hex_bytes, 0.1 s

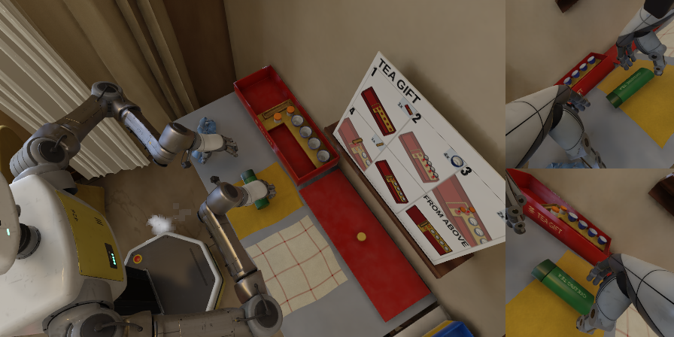R -55 1095 358, 0 100 0, 87 0 50, 69, tips 12 8 134, 25 93 136, 6 94 135, -12 94 132. L -191 1066 503, 0 100 -1, -95 0 -33, 104, tips 9 10 133, 25 -112 135, 6 -112 136, -11 -113 132. Base. Camera 1169, -6 92 39, 100 6 0

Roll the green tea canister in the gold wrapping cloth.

7A57917E08178057DA559800800800800800800800800800800800800800800800800800800000800800800800800800800800800800800800800800800
